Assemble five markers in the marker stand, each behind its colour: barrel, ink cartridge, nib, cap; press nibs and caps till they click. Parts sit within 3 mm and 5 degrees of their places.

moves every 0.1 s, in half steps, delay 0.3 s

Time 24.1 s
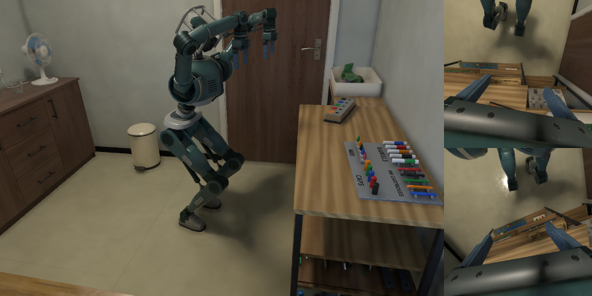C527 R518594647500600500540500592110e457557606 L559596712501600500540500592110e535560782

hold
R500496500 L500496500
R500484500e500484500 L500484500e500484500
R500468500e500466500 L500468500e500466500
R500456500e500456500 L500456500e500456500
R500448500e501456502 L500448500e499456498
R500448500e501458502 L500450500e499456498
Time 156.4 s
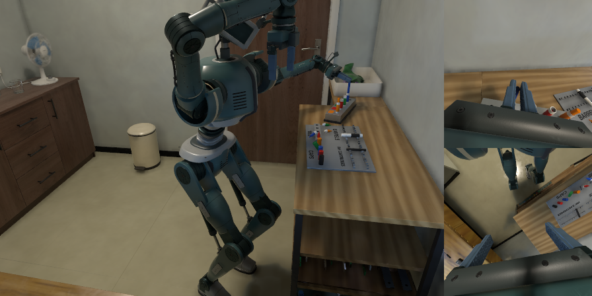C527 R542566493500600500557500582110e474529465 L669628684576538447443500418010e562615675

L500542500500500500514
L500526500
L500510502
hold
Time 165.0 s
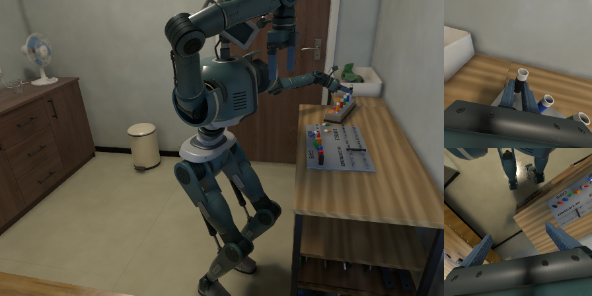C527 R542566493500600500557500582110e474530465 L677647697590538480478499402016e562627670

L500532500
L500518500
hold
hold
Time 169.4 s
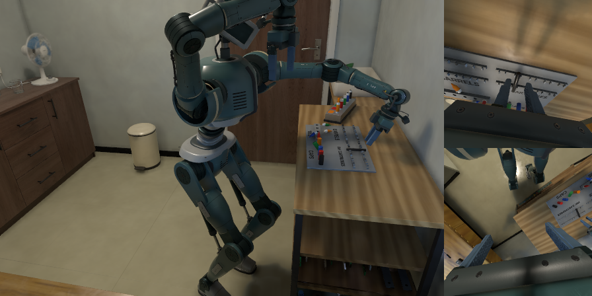C527 R542566493500600500557500582110e474529465 L644659553462592508479499402029e613593602

hold
L500508500
L500522500
L500532500
L500534498
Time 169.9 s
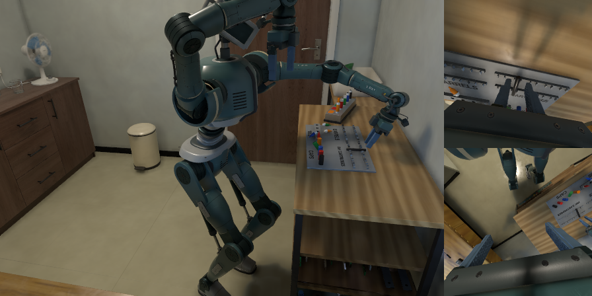C527 R542566493500600500557500582110e474529465 L644660553462592508479499402029e613594602

L500526500
hold
hold
L500500500500498500471
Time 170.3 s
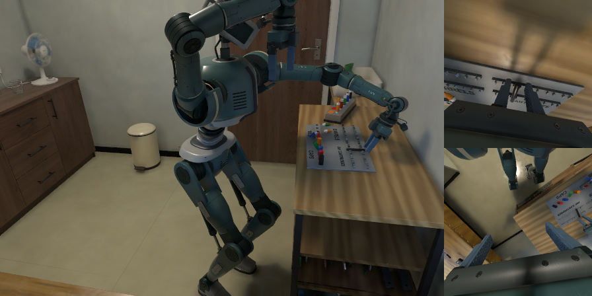C527 R542566493500600500557500582110e474529465 L644666553462592508479499402029e613597601

hold
L500500500500500500500
hold
hold
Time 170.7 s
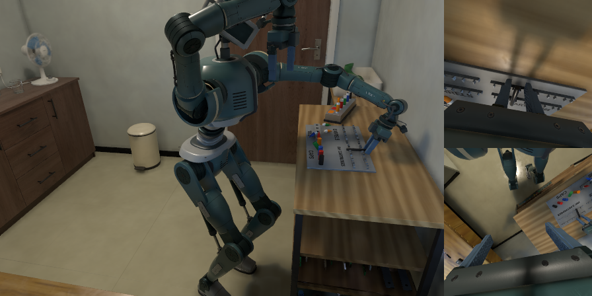C527 R542566493500600500557500582110e474529465 L644668553462592507480499402018e613597601

hold
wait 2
L500468500
L500438500
L500424498
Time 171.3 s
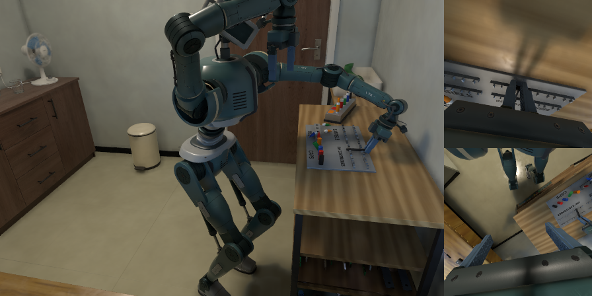C527 R542566493500600500557500582110e474529465 L644668553462592507479499402010e613597601

L498434500
L500460500
hold
hold
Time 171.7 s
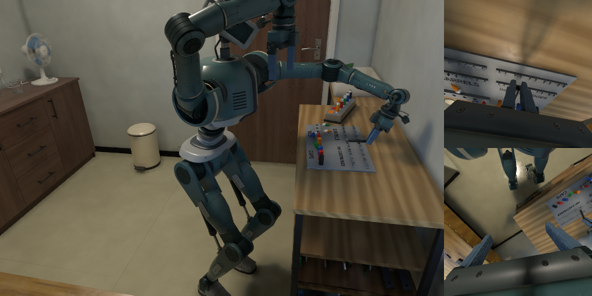C527 R542566493500600500557500582110e474529465 L644655553463592507479500402010e613592603

hold
L500500500
hold
B499501500
B498506500
B495513499
B493519499
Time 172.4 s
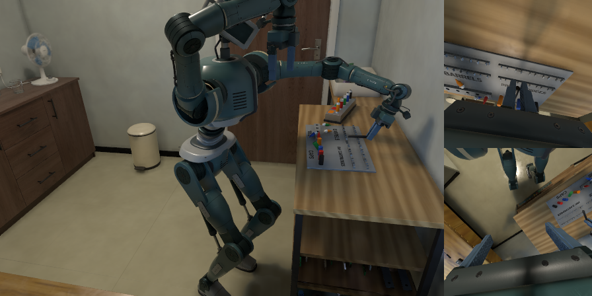C527 R542566493500600500557500582110e474529465 L644652553462592508479500402010e613590604

B490525499
B488529499
B487532499
B487534499
